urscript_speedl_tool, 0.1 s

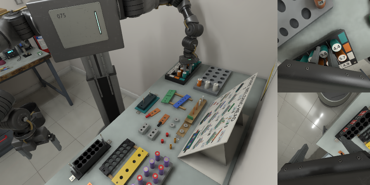R -460 570 353, 0 100 0, 97 0 25, 110. L 265 654 958, 0 100 0, -99 0 -11, 25. Base. Camera 713, -7 64 76, 99 12 0

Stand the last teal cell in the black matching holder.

speedl(in_tool([0.000, 0.000, 0.000, 0.00, 0.00, 0.00]), a=5) # right
rq_move(0) # right
speedl(in_tool([0.000, 0.000, 0.000, 0.00, 0.00, 0.00]), a=5) # left
rq_move(167) # left
set_base([0.000, 0.000, 0.00])
